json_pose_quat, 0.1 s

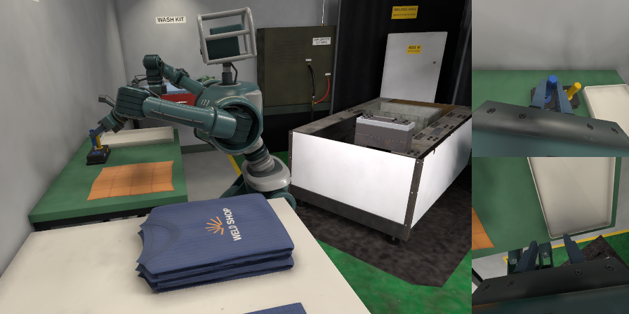R 299 -241 149, 0 -2 -100, -1 -100 2, 50. L 543 -88 115, 81 -22 -54, -26 -96 0, 17. Base. Camera 228 1164 455, -17 -91 -36, -98 20 -4
{"right": {"position": [0.299, -0.241, 0.149], "rotation": [0.008, 1.000, -0.004, -0.002], "gripper": 0.050}, "left": {"position": [0.543, -0.088, 0.115], "rotation": [0.065, 0.870, -0.117, 0.475], "gripper": 0.017}, "base": [0.000, 0.000, 0.000]}

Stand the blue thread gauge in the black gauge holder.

{"right": {"position": [0.299, -0.242, 0.149]}, "left": {"position": [0.543, -0.088, 0.109], "rotation": [0.064, 0.870, -0.117, 0.474], "gripper": 0.000}}
